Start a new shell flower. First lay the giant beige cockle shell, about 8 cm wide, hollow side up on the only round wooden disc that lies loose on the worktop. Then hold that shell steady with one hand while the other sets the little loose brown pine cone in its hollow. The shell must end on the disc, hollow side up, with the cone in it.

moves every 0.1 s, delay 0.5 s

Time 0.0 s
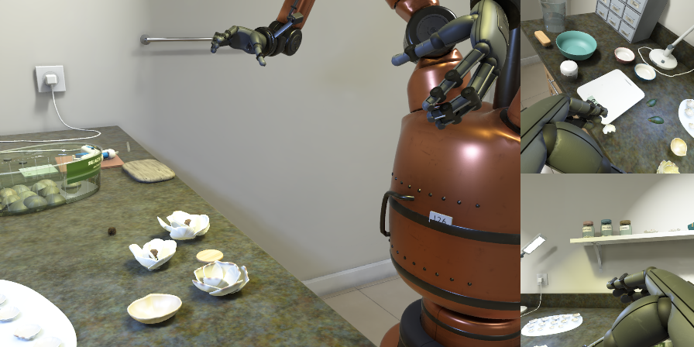C517 R491514507495542409411457485081t513490603i518589604m503590605r489590602e554444556 L541515379419556515489459591081t513510603i518411604m503411605r489410602e633433416

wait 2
Li501500500r500509501
Lm501500500r500536496
Li502500500m502500500r502554473
Lr502543457
Lr502520463
hold
Lr500501494
Lt500499500i500501500m500501500r500500496
L495504499499500499500r500499496
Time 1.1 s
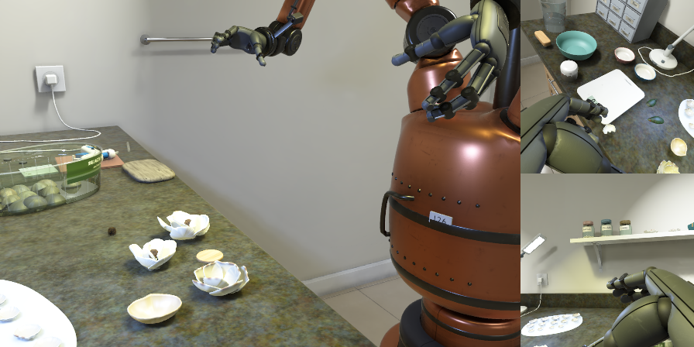C517 R491514507495542409411457485081t513490603i518589604m503590605r489590602e554444556 L541516379419556515489459591081t513510603i519411604m504411605r489447596e633433416

L486511498498501498500t500497501i500502501m500503500
L476520497496501497500
L468527496494502495500t500497501i500503501m500501500
L463531496493502494500t500495501m500501500
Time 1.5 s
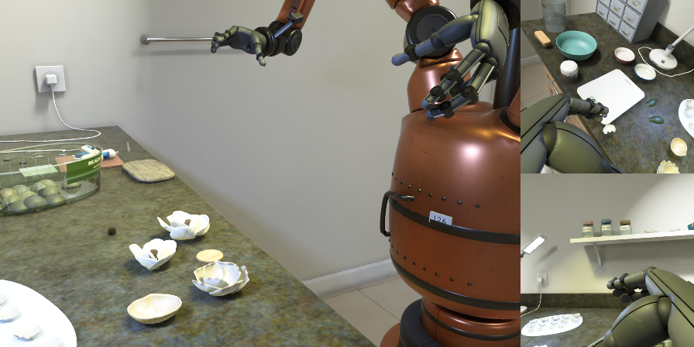C517 R491514507495542409411457485081t513490603i518589604m503590605r489590602e554444556 L541515379419556515489459591081t513511603i520411604m505411605r491467559e633433416

L461532496492502495500t500489502i500505501m500504500r500500499
L461533496493502495500t500496501i500501500m500503500r501500500
L461533496494501495500t500503499m500501500r500500501
L461532496494501496500r500500501
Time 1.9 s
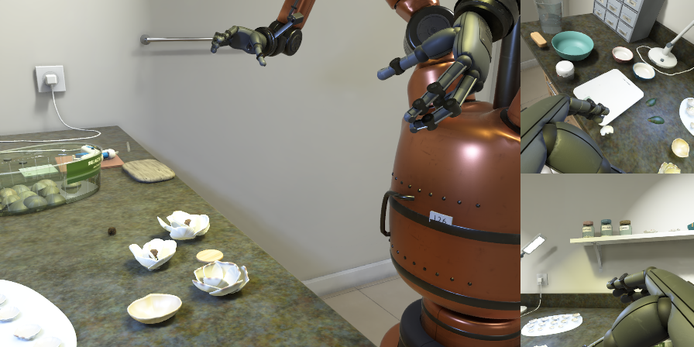C517 R491514507495542409411457485081t513490603i518589604m503590605r489590602e554444556 L535520379420559514489463592081t513508604i520413605m505413605r491466555e626435413

L461532495494502496500t500504499
L461533495494502496500
L461533495494501496500
L461532496494502496500
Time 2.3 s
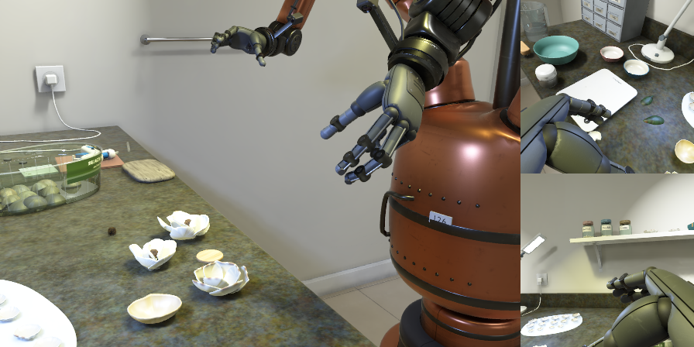C517 R491514507495542409411457485081t513490603i518589604m503590605r489590602e554444556 L518535377426566510489474596071t513500606i520417606m505416605r492466555e604445407

L461532496493502495500
L462531497492502495500
L465528497493502495500
L473522497495502496500
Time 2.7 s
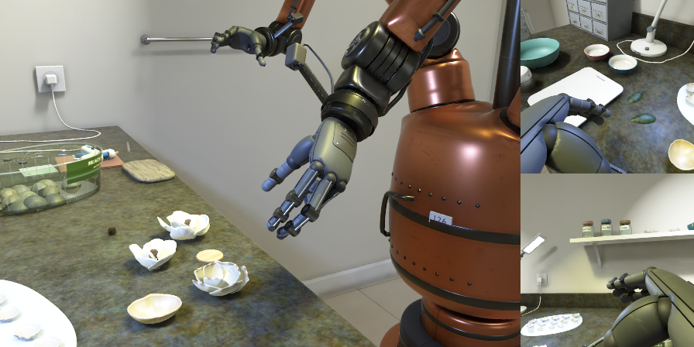C517 R491514507495542409411457485081t513490603i518589604m503590605r489590602e554444556 L501550375431572506490483598077t513506604i520416606m505416605r492466556e584459406

R501499500 L482515498496501498500
L490507498
L496502499499500500500
hold
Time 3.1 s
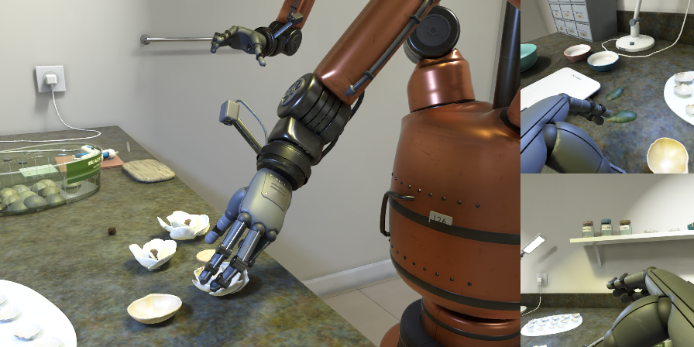C517 R491514507495542409411457485081t513490603i518589604m503590605r489590602e554444556 L484565373436577500492494599077t513506604i520416606m505416605r492466556e568477411

hold
hold
hold
hold
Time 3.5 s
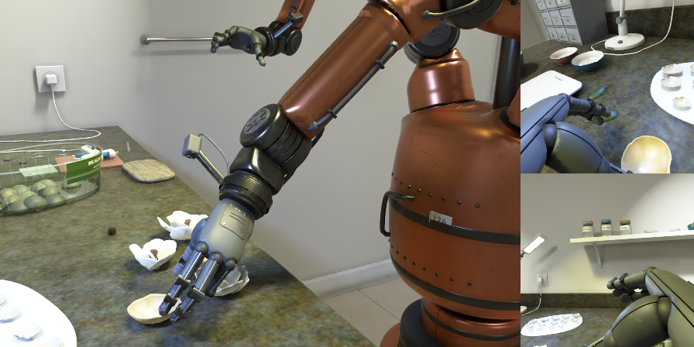C517 R491514507495542409411457485081t513490603i518589604m503590605r489590602e554444556 L476572372440580496494500600077t513506604i520416606m505416605r492466556e562490413

L500499500
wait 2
L501499500t500501500i500499500m500499500
L500500501t500502500i500498500m500498500
L498502502
L497503503
L497503503
L497504503
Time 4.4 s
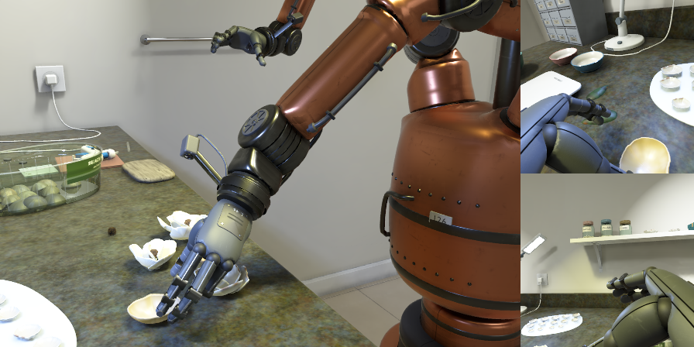C517 R491514507495542409411457485081t513490603i518589604m503590605r489590602e554444556 L475572372440580496493500600078t513506604i520416606m505415605r492466556e562490413

L497504503
L497503502
L497503502
L497504503
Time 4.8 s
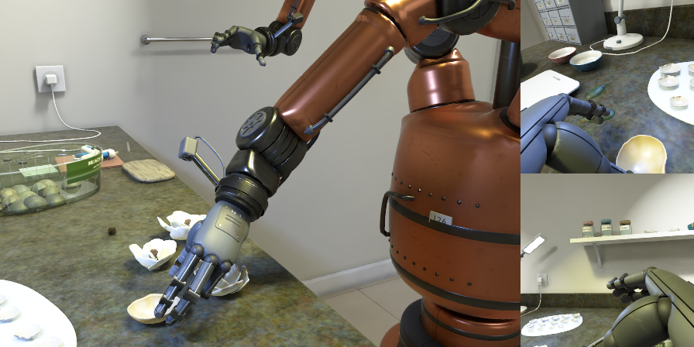C517 R491514507495542409411457485081t513490603i518589604m503590605r489590602e554444556 L474573373440580496493500600081t513507604i520414605m505414605r492466556e562491414

L497504503
L497503503
L498504502
L498505502
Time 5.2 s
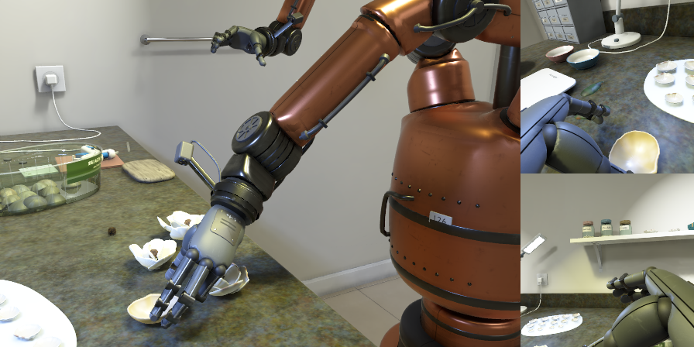C517 R491514507495542409411457485081t513490603i518589604m503590605r489590602e554444556 L473575374440580496493500600081t513507604i520414605m505414605r492466556e561493414

L499505501
L499505501
L500505501
L500505500
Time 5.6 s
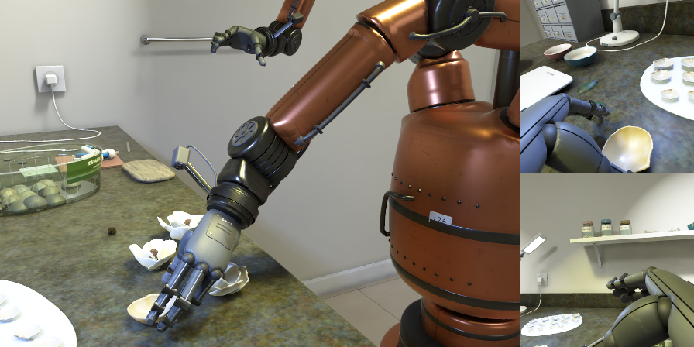C517 R491514507495542409411457485081t513490603i518589604m503590605r489590602e554444556 L472577375440580496493500600081t513507604i520414605m505414605r492466556e560496415

L500505500
L500505500
L500499500
hold
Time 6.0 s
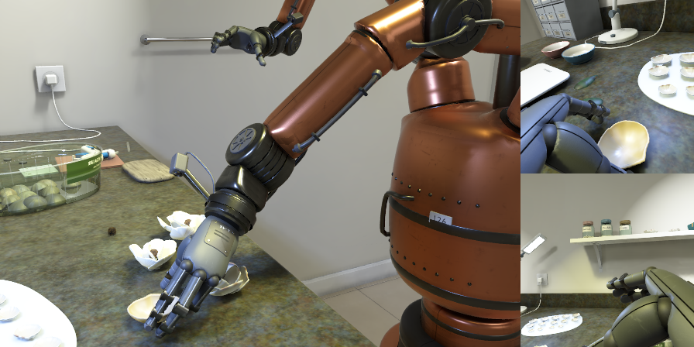C517 R491514507495542409411457485081t513490603i518589604m503590605r489590602e554444556 L471579376440580496493500600081t513507604i520414605m505414605r492466556e560498416

hold
hold
hold
hold
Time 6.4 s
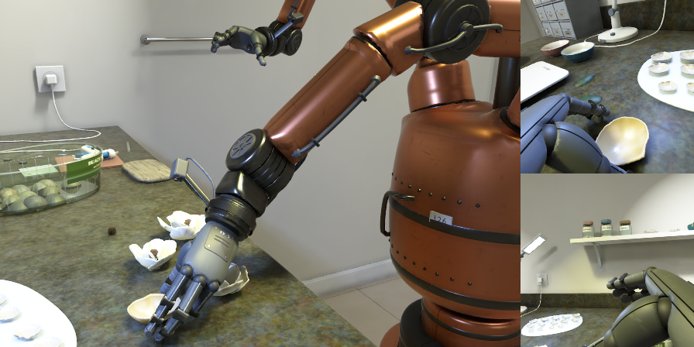C517 R491514507495542409411457485081t513490603i518589604m503590605r489590602e554444556 L471581376440580495493500600081t513507604i520414605m506414605r492466556e559500416

L495498501t500495500i500503500m500505500
L490497502500501500500t500489500i500509500m500511500
L492498502t500488500i500510500m500512500
Lt500489500i500510499m500512500
Lt500488500i500510500m500512500
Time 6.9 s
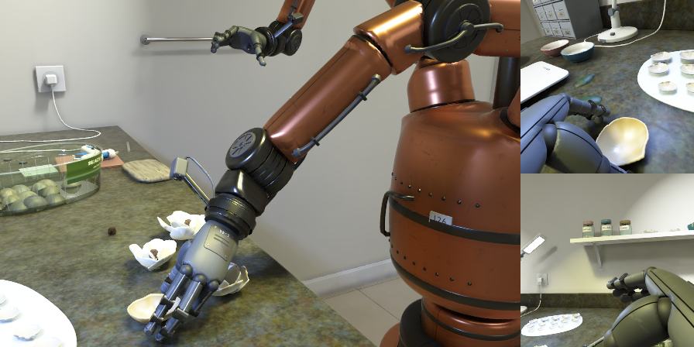C517 R491514507495542409411457485081t513490603i518589604m503590605r489590602e554444556 L471580376440580496493500600081t513507604i520414605m505414605r492466556e559500416

Lt500494500i500510500m500505500
Lt500499500i500501500m500505500
Lt500497500i500501500m500501500r500500499
Lt501491500i500502500m500502500r500500498
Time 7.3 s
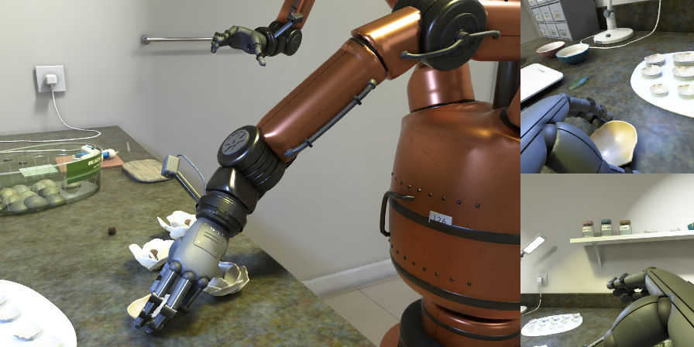C517 R491514507495542409411457485081t513490603i518589604m503590605r489590602e554444556 L468580376440580496494500600059t513496604i520424606m505425605r492466556e559502416

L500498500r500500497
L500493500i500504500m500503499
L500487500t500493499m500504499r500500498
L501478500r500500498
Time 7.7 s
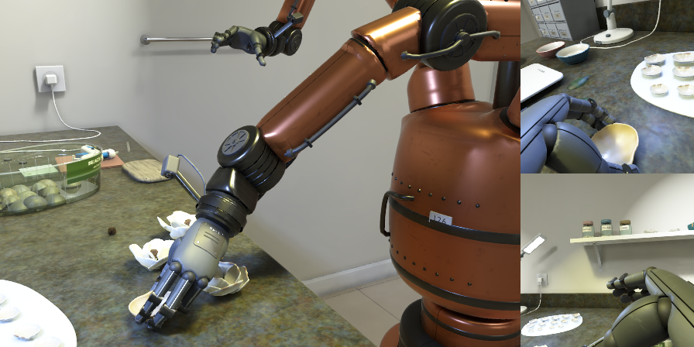C517 R491514507495542409411457485081t513490603i518589604m503590605r489590602e554444556 L468580376440580496494500600048t513492605i520430606m505433605r492466556e559502416

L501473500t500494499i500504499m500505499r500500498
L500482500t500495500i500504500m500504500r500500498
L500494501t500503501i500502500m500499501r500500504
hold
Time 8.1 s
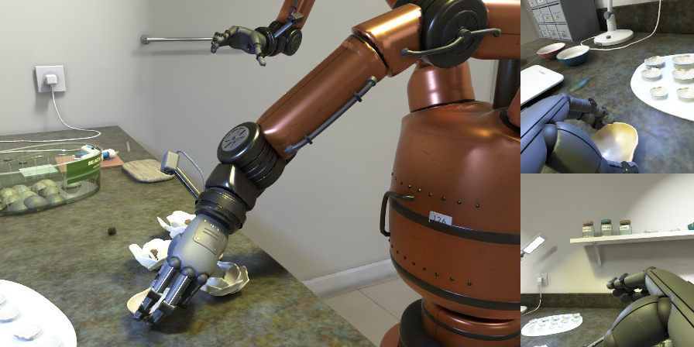C517 R491514507495542409411457485081t513490603i518589604m503590605r489590602e554444556 L468577376440580496494500600040t513486605i520432606m505434605r492466553e559500416

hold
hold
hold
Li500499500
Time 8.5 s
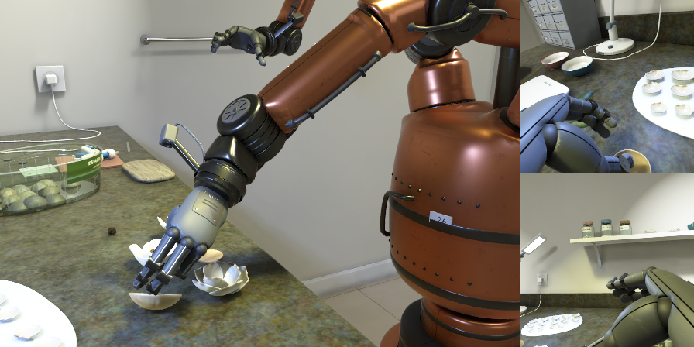C517 R491514507495542409411457485081t513490603i518589604m503590605r489590602e554444556 L468570376440580496494500600031t513481604i520436605m505438605r492466551e560494416

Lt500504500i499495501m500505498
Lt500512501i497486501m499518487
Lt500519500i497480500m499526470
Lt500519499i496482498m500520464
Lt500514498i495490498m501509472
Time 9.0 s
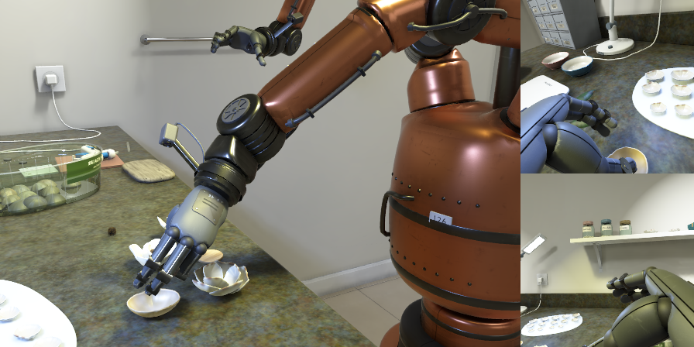C517 R491514507495542409411457485081t513490603i518589604m503590605r489590602e554444556 L468569376440580496494500600037t513485605i520436605m505436605r492466555e560494416

Lt500508498i496495498m501502489
Li498498499m501501495
hold
Lt500496501i500504501m500500498
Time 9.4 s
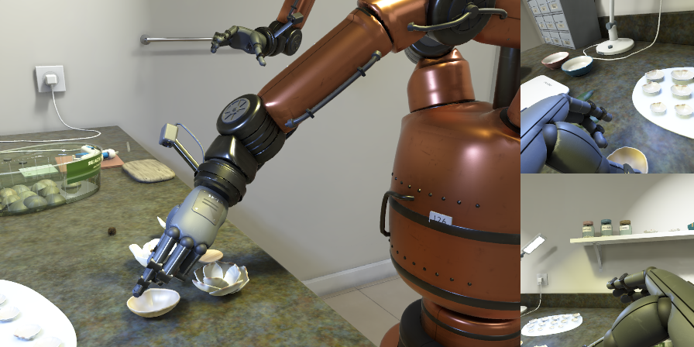C517 R491514507495542409411457485081t513490603i518589604m503590605r489590602e554444556 L468570376440580496494500600049t513500606i517418606m504459584r492466555e560494416

L500502501500500499500i500506501
L500504502500500498500t500495501
L501505502500500498500
L500504502500500498500
L500505502500500498500
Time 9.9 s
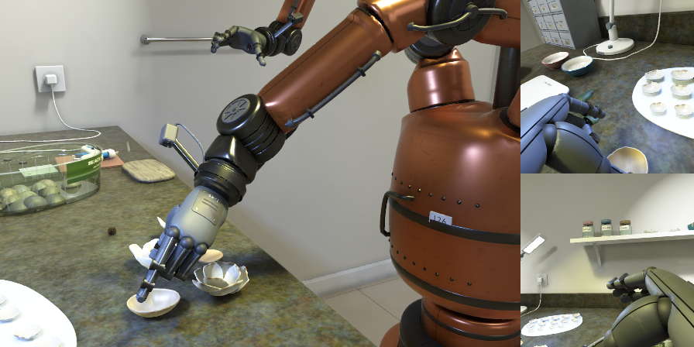C517 R491514507495542409411457485081t513490603i518589604m503590605r489590602e554444556 L468570376440580496494500600060t513510603i513411604m506464563r492466555e560494416

L500505502500500498500
L500505502500500498500
L500504502500499498500
L501505502501499497500
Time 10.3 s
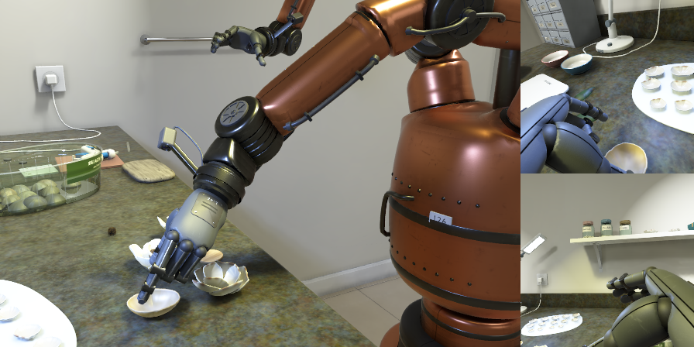C517 R491514507495542409411457485081t513490603i518589604m503590605r489590602e554444556 L468571377442581496494500600052t513505605i513417605m505464563r492466555e560495416

L500505502t500501500i500498500
L500505501500500499500t500502500
L500505501
L500505501
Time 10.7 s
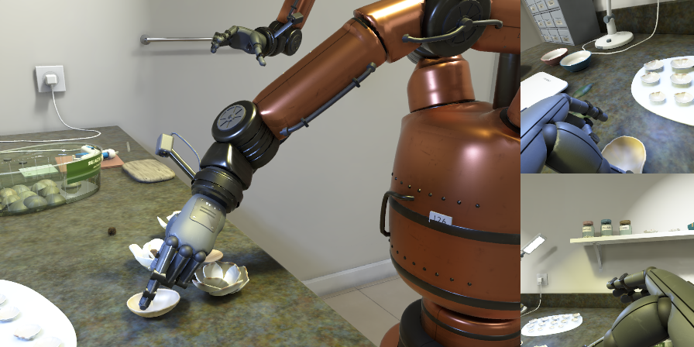C517 R491514507495542409411457485081t513490603i518589604m503590605r489590602e554444556 L468574378445583496494500600052t513505605i513417605m505464563r492466555e559498417

L501505500
L501505500
L500505500
L500505500
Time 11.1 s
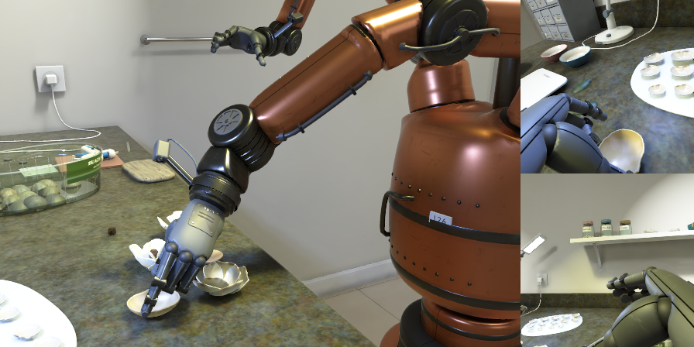C517 R491514507495542409411457485081t513490603i518589604m503590605r489590602e554444556 L468576379447585497493500600054t513506605i513416605m505464563r492466555e559500417

L500506500
L500506500
L500505500
L500505500
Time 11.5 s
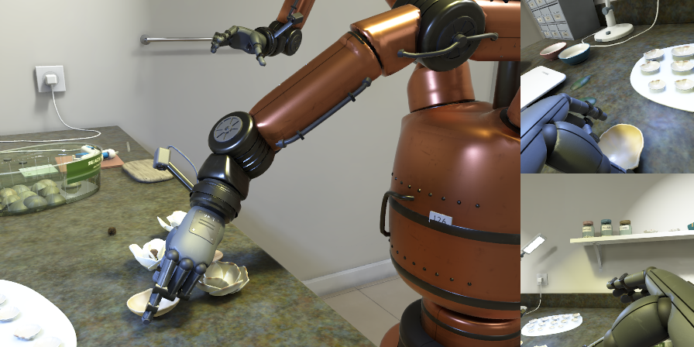C517 R491514507495542409411457485081t513490603i518589604m503590605r489590602e554444556 L468578379447585496493500600055t513507604i513415605m505464563r492466555e559502417

L501505500
L500500500
L500499500i499500500
Lt499499500
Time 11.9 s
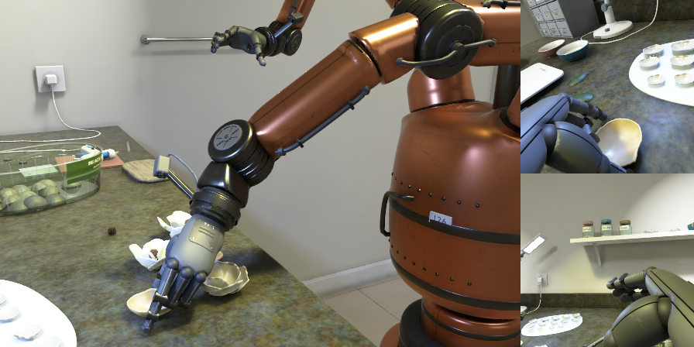C517 R491514507495542409411457485081t513490603i518589604m503590605r489590602e554444556 L468581379447585496493500600055t513507604i513415605m505464563r492466555e558505418

hold
Lt499500500
Lt499500500
Lt499498500i500502500
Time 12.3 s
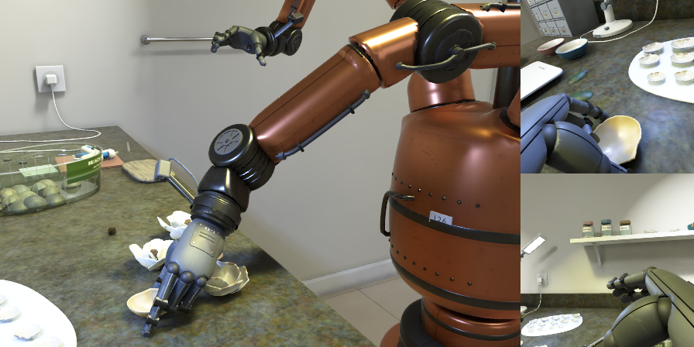C517 R491514507495542409411457485081t513490603i518589604m503590605r489590602e554444556 L468582379447585496493500600055t514507604i513415605m505464563r492466555e558506418

L499497501t500497501i500504501
L497493502500501499500t500492502i500508502m500500498r500500498
L497493502t500492501i500508501m500500497
L499496501i500506501r500500497
Lt500500499i500501499m500500501r500500502
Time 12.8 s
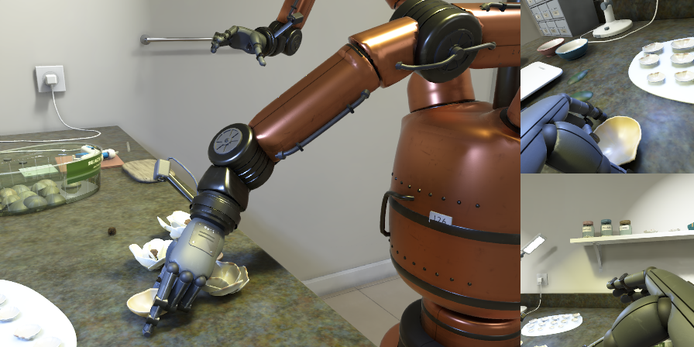C517 R491514507495542409411457485081t513490603i518589604m503590605r489590602e554444556 L468582379447585496493500600055t513507604i513415605m505464563r492466555e558506418

Lt500495499i500506499
L500500500t500494499m500500502
Lt500493499i500508499
Lt500492499i500503499
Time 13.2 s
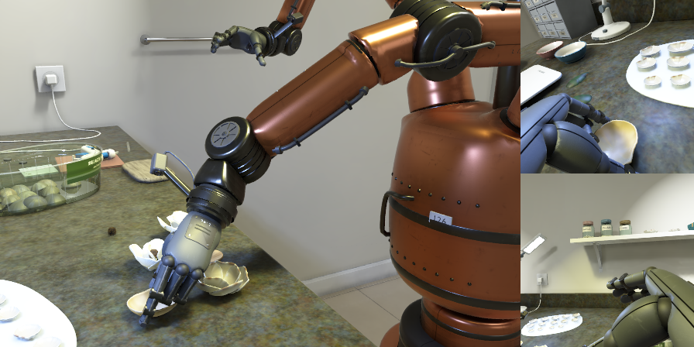C517 R491514507495542409411457485081t513490603i518589604m503590605r489590602e554444556 L467580379448585497494500600042t513499606i513424607m505463560r492466554e558505418

Lt500501500i500501500
Lt500498500i501505500m500500499r500500498
Lt500497500i501507500m500500497
L500495500t500493500i500508500r500500497
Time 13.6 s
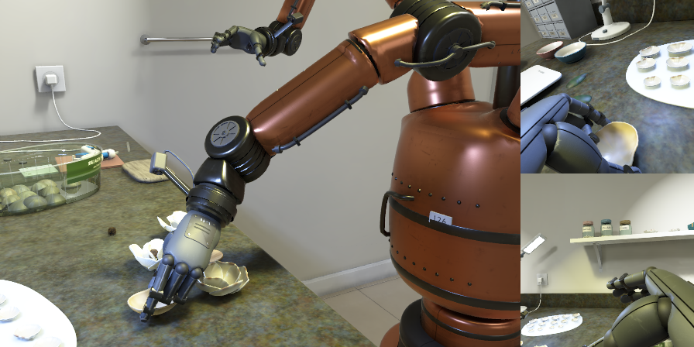C517 R491514507495542409411457485081t513490603i518589604m503590605r489590602e554444556 L467580379448585497494500600033t513493605i513431605m505464562r492466556e558505418

L500489500t500492500m500500497
L501481500i500507499m500500497r500500498
L501473500r500500498
L500478500m500500497r500500498
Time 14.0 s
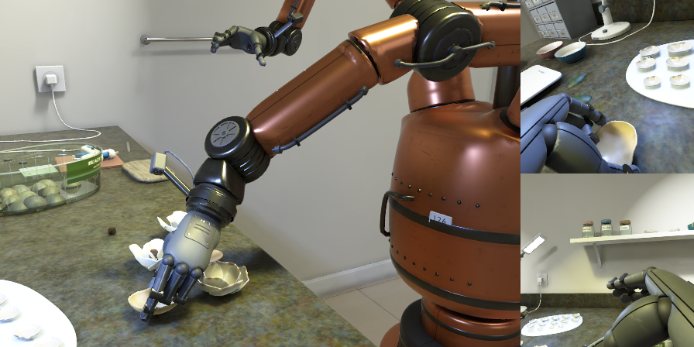C517 R491514507495542409411457485081t513490603i518589604m503590605r489590602e554444556 L467580379448585497494500600032t513493605i513433605m505464561r492466554e558505418

L500490501t501492499r500500498
hold
Lm500499499r500499498
hold
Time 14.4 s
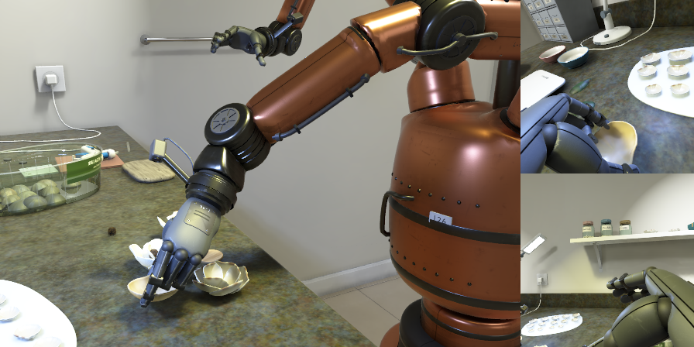C517 R491514507495542409411457485081t513490603i518589604m503590605r489590602e554444556 L467572379448585497494500600031t513492605i512433605m505463557r492466552e559499417

L503495503500502500500
L508490508500506500500
L513485515499510501500
L518483520500513500500
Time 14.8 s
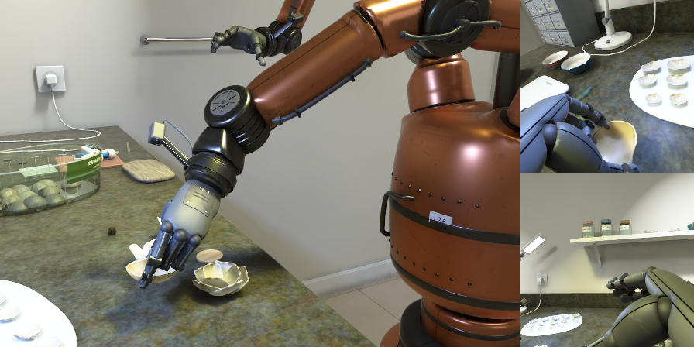C517 R491514507495542409411457485081t513490603i518589604m503590605r489590602e554444556 L467570379448585497494500600031t513491604i512433605m505463555r492466550e559497417

L522485526500515500500
L525489531500515500500
L527496532501515499500
L527502533501516499500
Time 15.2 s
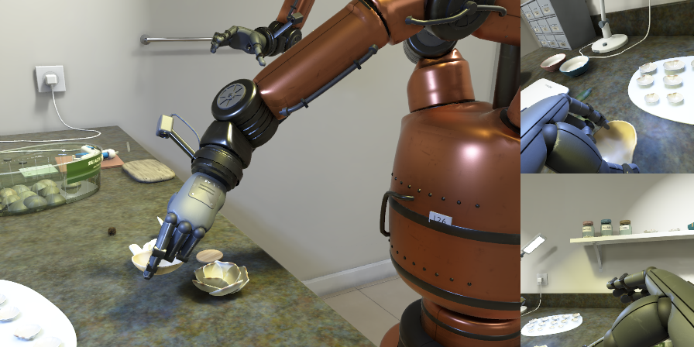C517 R491514507495542409411457485081t513490603i518589604m503590605r489590602e554444556 L469567382447585500500500600031t513491604i512433605m505463555r492465549e561492416

L525506530500516500500
L521508526500514500500t499493500r500499500
L516508520501511500500
L511506514500508500500
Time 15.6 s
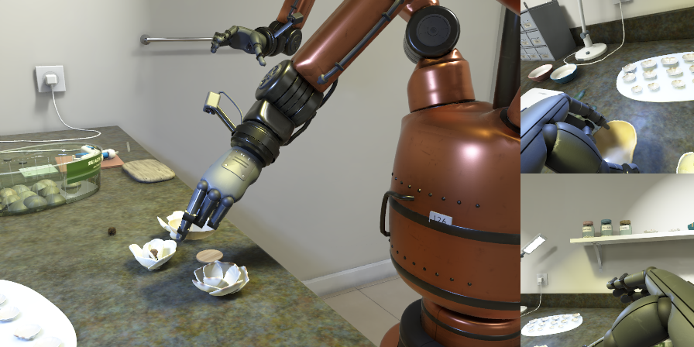C517 R491514507495542409411457485081t513490603i518589604m503590605r489590602e554444556 L479561394448585511522501597031t513491604i512433605m505463555r492465548e567474416

L506503507500504500500
hold
hold
L490505504
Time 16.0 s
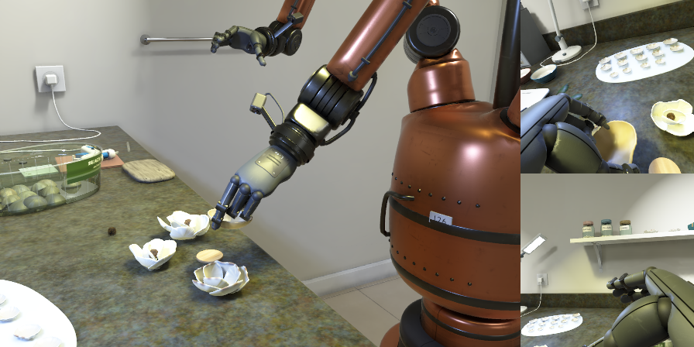C517 R491514507495542409411457485081t513490603i518589604m503590605r489590602e554444556 L490564408452585524545500589031t512492604i512433605m505463555r492464548e573468411

L480512509
L475517513
L476519512
L484520508
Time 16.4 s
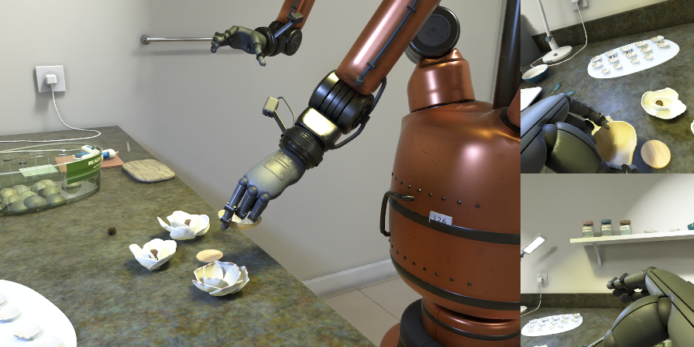C517 R491514507495542409411457485081t513490603i518589604m503590605r489590602e554444556 L491565410453585525548500588031t512492604i512433605m505463555r492464548e574468410

L493519503
L498514501
L500509500t501494500i501505500
L500504500t500498500i500502500
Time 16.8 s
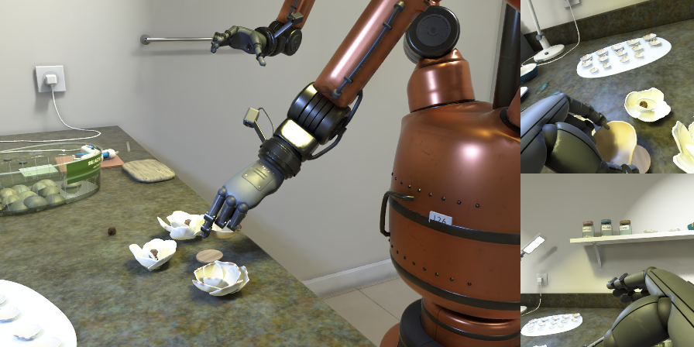C517 R491514507495542409411457485081t513490603i518589604m503590605r489590602e554444556 L483571414453585525548500588031t512492604i512433605m505463555r492464548e568473414

L500501500500501500500t500501500i500499500
Lt500504500i500497500
Lt500505500i500495500
Lt500512500i500487500m500501503r500501503
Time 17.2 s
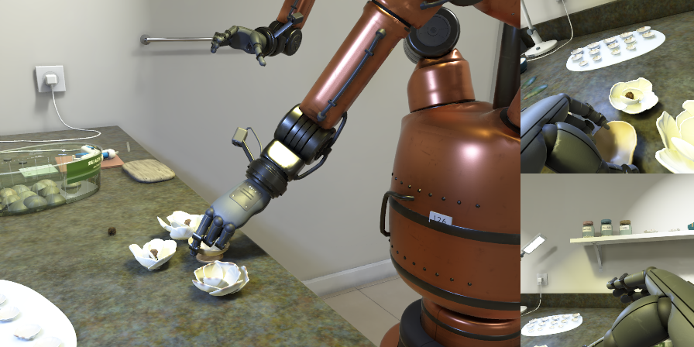C517 R491514507495542409411457485081t513490603i518589604m503590605r489590602e554444556 L480579416453585525548500588031t512491604i513433605m505463555r492464548e563482416

Lt500508500i500489500m500500505r500501504
Lm500500505r500501504
Lm500500504r500501504
Lm500500503
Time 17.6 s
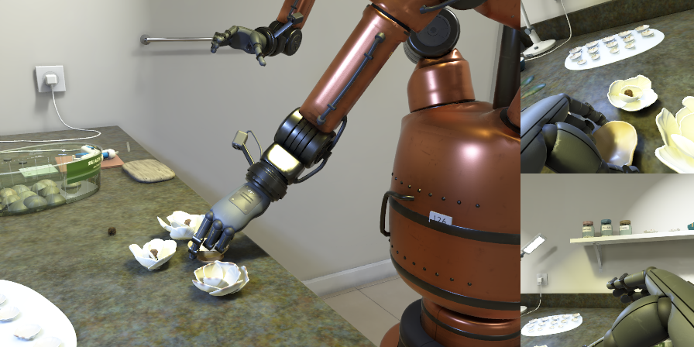C517 R491514507495542409411457485081t513490603i518589604m503590605r489590602e554444556 L480579416453585526548500587035t512494605i513431605m505463555r492464548e563483416

hold
Lt500499500m500500501r500500501
hold
hold
